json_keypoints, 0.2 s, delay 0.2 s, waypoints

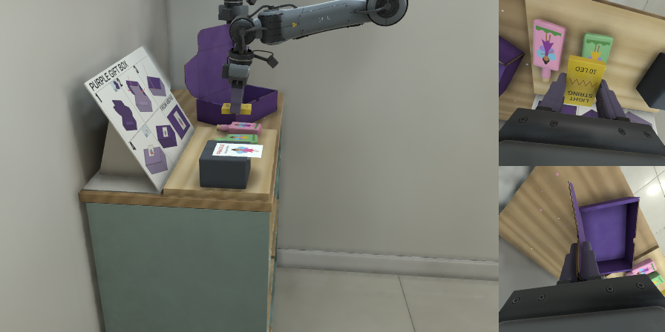R 551 -35 232, 0 -1 -100, -98 19 0, 7. L 371 328 130, 8 3 -100, -33 94 0, 48. Base. Camera -179 1496 542, 36 -83 -42, -92 -40 1
{"right": {"points": [550.9, -34.1, 352.3, 563.7, -37.4, 232.3, 537.6, -32.4, 232.3]}, "left": {"points": [360.8, 324.7, 249.6, 359.4, 360.3, 130.1, 382.1, 296.0, 130.1]}, "base": [0.0, 0.0, 0.000]}

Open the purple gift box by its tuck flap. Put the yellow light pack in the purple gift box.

{"right": {"points": [575.9, -0.5, 351.9, 586.3, 0.5, 232.0, 566.4, -1.6, 231.9]}, "left": {"points": [396.4, 264.8, 257.6, 396.8, 295.4, 138.0, 415.9, 240.4, 138.1]}, "base": [-0.1, 0.4, 0.000]}
